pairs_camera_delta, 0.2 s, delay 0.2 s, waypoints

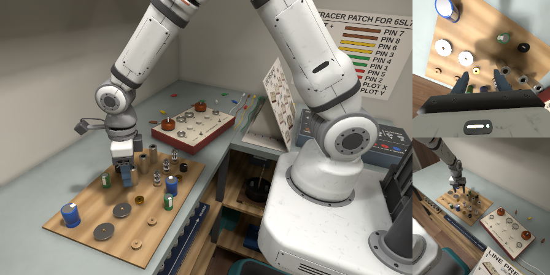R -209 96 656, -6 85 53, -23 -53 82, 58. Base. Camera 537, 6 -85 -52

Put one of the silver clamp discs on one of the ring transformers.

position x=-11 y=+62 z=-19 rotation rx=-0.3 ry=-0.6 rz=+0.0 | base forward=+0 left=+0 turn_left=-0.1
